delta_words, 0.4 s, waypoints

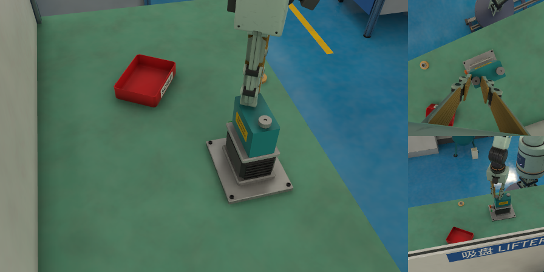R 115 530 632, 0 100 0, -26 0 -97, 32. Base. Camera 732, 3 73 68, 100 -3 0

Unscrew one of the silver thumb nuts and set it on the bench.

R right 0 cw 37 B500500500
